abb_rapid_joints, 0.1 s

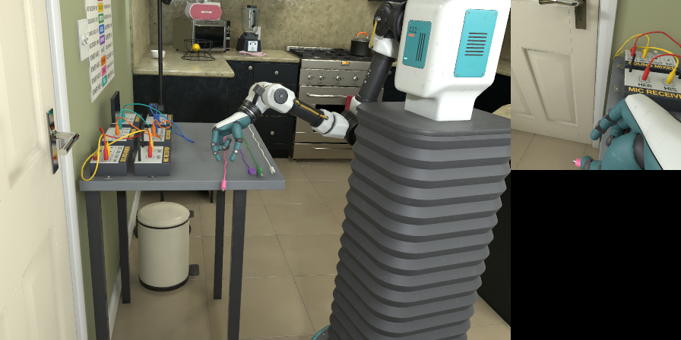R joints 3 11 114 23 -70 35, 488 -209 926, 16 52 -84, 95 -30 -1, 12, tips 15 28 124, 16 65 126, 7 43 75, -10 40 66, -21 39 60. Torso joints 415. Base. Camera 836 968 1338, -33 -88 -34, -94 33 6
MoveAbsJ [3.4,11.2,113.7,22.8,-69.7,34.6], vmax, fine, tool0;
g_MoveTo 11.8;
Set_thumb [14.6,27.6,124.1];
Set_index [15.7,65.5,125.5];
Set_middle [6.5,43.4,74.5];
Set_ring [-10.0,40.1,65.7];
Set_little [-21.5,38.8,59.5];
Set_torso [415.4];
Set_base [0.0,0.0,0.0];

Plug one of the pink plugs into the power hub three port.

MoveAbsJ [1.5,10.0,108.6,23.2,-62.8,32.5], vmax, fine, tool0;
g_MoveTo 11.7;
Set_thumb [14.5,27.9,124.1];
Set_index [14.9,65.9,126.0];
Set_middle [6.5,43.7,73.8];
Set_ring [-10.0,40.1,65.9];
Set_little [-21.2,39.1,58.9];
Set_base [0.1,-0.2,0.0];
